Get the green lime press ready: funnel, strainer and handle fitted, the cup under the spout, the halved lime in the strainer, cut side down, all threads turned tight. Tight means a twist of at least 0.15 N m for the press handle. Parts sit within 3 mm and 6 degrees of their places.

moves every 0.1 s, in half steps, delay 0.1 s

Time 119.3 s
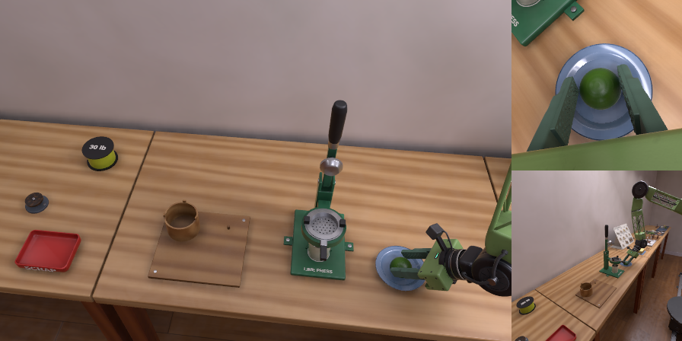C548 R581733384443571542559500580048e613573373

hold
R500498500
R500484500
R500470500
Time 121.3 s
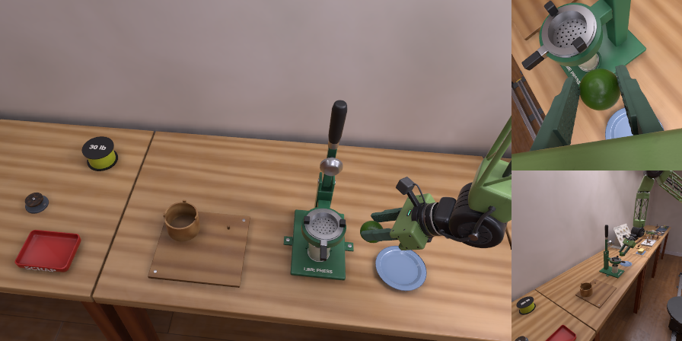C548 R554697388439571536551500586045e600538347

R420460523500490500500
R416484524500492500500
R425510517500494500500
R444524509500494500500
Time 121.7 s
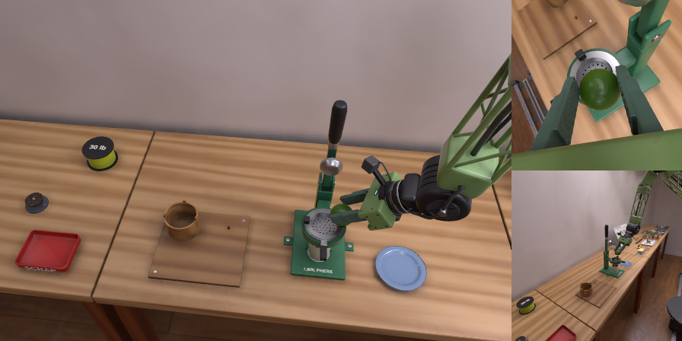C548 R536692393437571532545500589045e591537342

R469530506
R487524502
R499514499
hold
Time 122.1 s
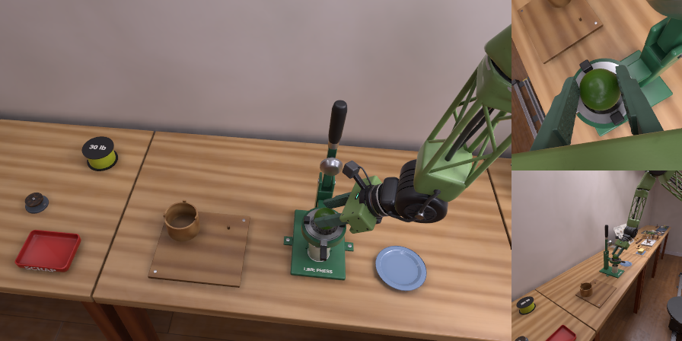C548 R532697393436571531544500590045e587541344

hold
R500504500
R499512501503500500500
R499518501
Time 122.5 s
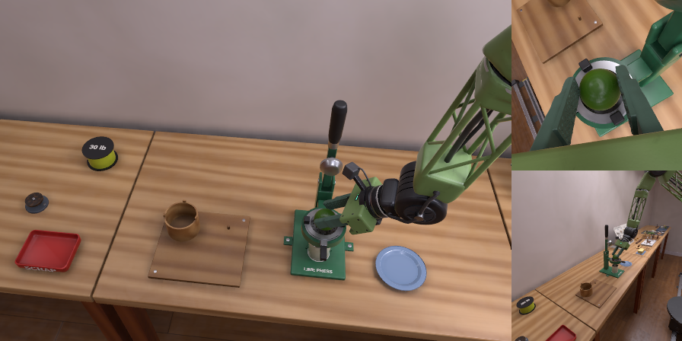C548 R532699394436571531544500590045e586543345

R500518500
R500518500
R500516500
hold
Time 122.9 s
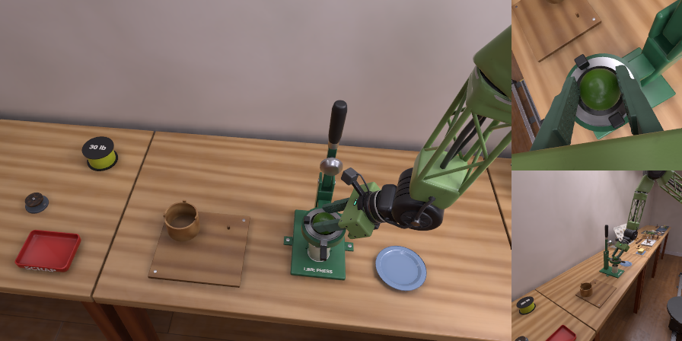C548 R532703394436570531544499590045e585546347

hold
R500500500
hold
R500500500500500500508
hold
